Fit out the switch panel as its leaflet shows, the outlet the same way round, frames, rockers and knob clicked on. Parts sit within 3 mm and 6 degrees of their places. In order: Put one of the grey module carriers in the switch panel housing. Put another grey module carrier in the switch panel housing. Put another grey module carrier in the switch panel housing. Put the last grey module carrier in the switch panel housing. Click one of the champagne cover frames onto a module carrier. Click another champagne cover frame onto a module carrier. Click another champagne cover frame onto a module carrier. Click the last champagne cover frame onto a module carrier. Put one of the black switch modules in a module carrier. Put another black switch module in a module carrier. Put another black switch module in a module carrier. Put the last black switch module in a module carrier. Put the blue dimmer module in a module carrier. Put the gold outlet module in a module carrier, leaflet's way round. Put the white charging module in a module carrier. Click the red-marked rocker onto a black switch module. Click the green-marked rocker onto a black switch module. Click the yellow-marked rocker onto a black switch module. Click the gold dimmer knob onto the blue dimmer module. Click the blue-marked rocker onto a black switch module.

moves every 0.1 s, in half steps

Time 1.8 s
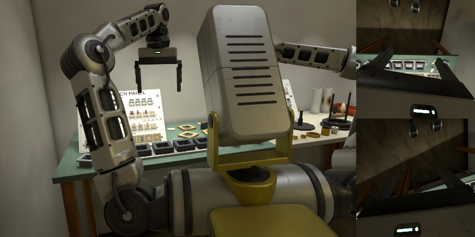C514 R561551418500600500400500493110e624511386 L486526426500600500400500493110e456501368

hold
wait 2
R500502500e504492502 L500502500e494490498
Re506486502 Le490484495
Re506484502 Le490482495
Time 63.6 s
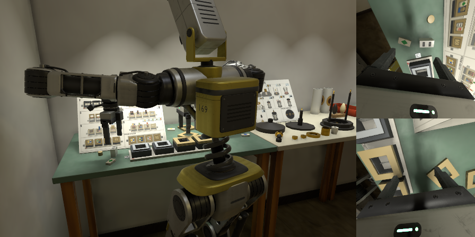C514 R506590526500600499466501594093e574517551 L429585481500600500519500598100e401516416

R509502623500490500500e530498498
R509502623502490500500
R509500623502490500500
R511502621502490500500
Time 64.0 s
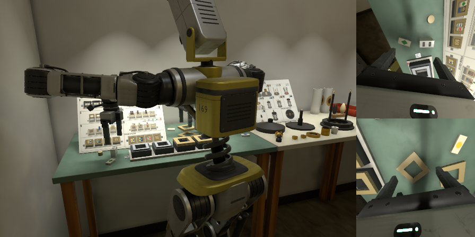C514 R508590553500600499459501591100e578518551 L429585481500600500519500598100e401516416

R509502621502490500500
R508504617502492500500
R507516601502492500500
R505526577502494500500
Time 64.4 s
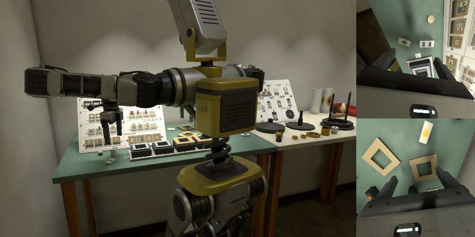C514 R510591579500600499454501589100e574522551 L429585481500600500519500598100e401516416

R501530542502496500500
R499526514
R498516500
hold
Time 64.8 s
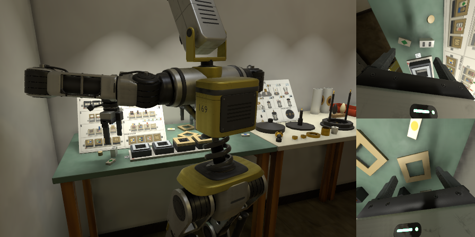C514 R511597587500600499451501587100e571525551 L429585481500600500519500598100e401516416

R498500500500500500500
hold
hold
R500512500
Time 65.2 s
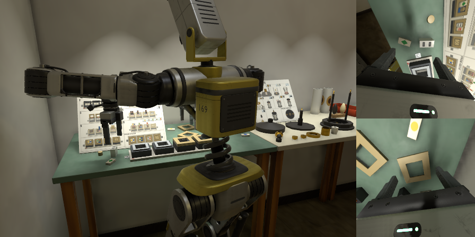C514 R511597587500600499451501587100e571525551 L429585481500600500519500598100e401516416

R500526500
R500534500
R500536500502500500500
R500532500
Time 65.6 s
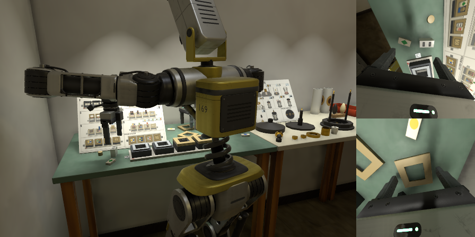C514 R511603587500600500451500587100e570528551 L429585481500600500519500598100e401516416

R500524500
R498514500
R500504500500500500474
R500500500
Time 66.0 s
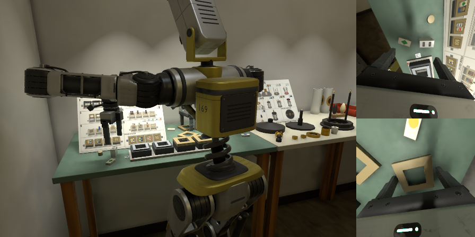C514 R511607587500600500452500587091e569530551 L429585481500600500519500598100e401516416

hold
hold
R500498498
R500486500
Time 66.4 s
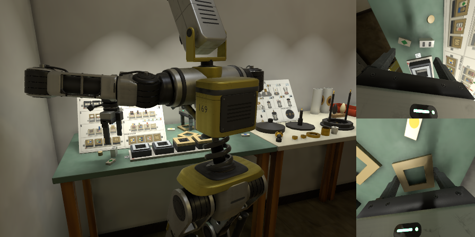C514 R511607587500600500451500587085e569530551 L429585481500600500519500598100e401516416

R500470500
R500446496
R499430486
R497430462e524456500
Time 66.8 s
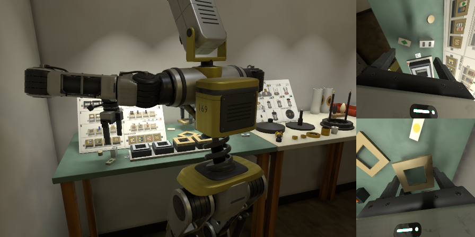C514 R511596586500600500451500587085e572525551 L429585481500600500519500598100e401516416

R495446433e528456498
R495470407e526470498
R492490389
R490498383
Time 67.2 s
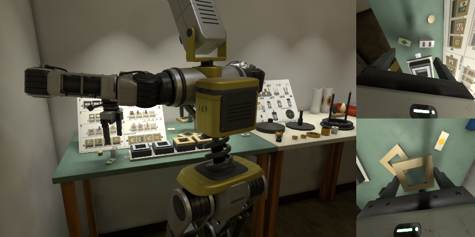C514 R509588564500600501451499587085e578518551 L429585481500600499519501598100e401516416

R484500383498502500500
R476502384498504500500
R468502385498506500500
R460500389498508500500
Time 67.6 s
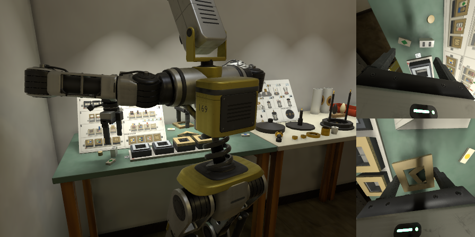C514 R504588538500600500455500589085e574516551 L429585481500600500519500598100e401516416

R454500390500510500500
R448500392500512500500
R443500396498512500500e407494485
R439500399498514500500
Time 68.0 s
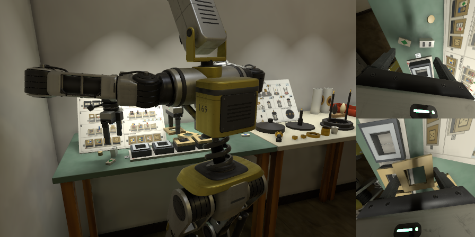C514 R492588515500600500463500593085e556516549 L429585481500600499519501598100e401516416

R439502403500514500500
R446506412500512500500
R455510429500510502500
R473516456500506502500
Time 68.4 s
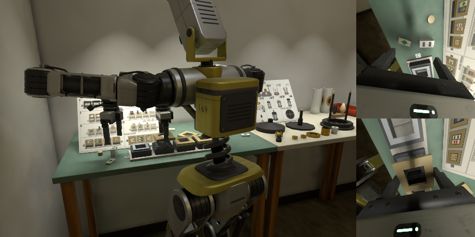C514 R482590498500600500471500596085e536517542 L429585481500600500519501598100e401516416

R487520479
R496514494498502502500
hold
R500500502500500500500
